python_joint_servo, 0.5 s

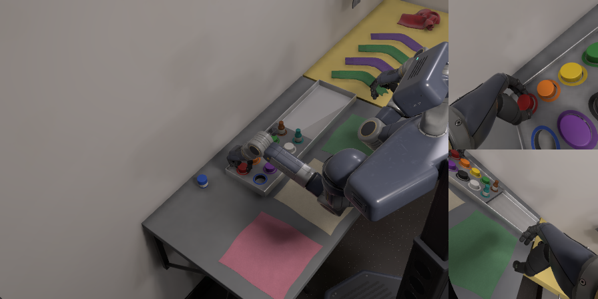R joints -21 57 65 107 -19 -115 -74, 475 -294 980, 0 0 -100, 92 40 0, 46, tips 15 16 124, 24 77 125, 7 77 125, -10 40 66, -22 39 59. L joints -28 34 48 84 -23 -70 -5, 585 265 843, 0 0 -100, -95 -32 0, 31, tips 15 -22 125, 23 -68 125, 6 -69 126, -10 -43 56, -22 -42 51. Torso joints 582. Base. Camera -513 774 2207, 64 -26 -72, -47 -87 -11
right.servo_j([-0.364, 0.994, 1.138, 1.863, -0.332, -2.013, -1.291])
right.gripper.move(0.046)
right.move_thumb(0.015, 0.016, 0.124)
right.move_index(0.024, 0.077, 0.125)
right.move_middle(0.007, 0.077, 0.125)
right.move_ring(-0.010, 0.040, 0.066)
right.move_little(-0.022, 0.039, 0.059)
left.servo_j([-0.481, 0.601, 0.846, 1.470, -0.399, -1.217, -0.089])
left.gripper.move(0.031)
left.move_thumb(0.015, -0.022, 0.125)
left.move_index(0.023, -0.068, 0.125)
left.move_middle(0.006, -0.069, 0.126)
left.move_ring(-0.010, -0.043, 0.056)
left.move_little(-0.022, -0.042, 0.051)
torso.move(0.582)
base.move(0.000, 0.000, 0.000)

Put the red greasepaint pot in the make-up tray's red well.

right.gripper.move(0.047)
right.move_little(-0.021, 0.039, 0.058)
left.servo_j([-0.480, 0.599, 0.847, 1.466, -0.398, -1.213, -0.089])
left.gripper.move(0.043)
left.move_thumb(0.015, -0.015, 0.125)
left.move_index(0.024, -0.076, 0.126)
left.move_middle(0.006, -0.076, 0.126)
left.move_ring(-0.010, -0.043, 0.057)
left.move_little(-0.021, -0.041, 0.052)
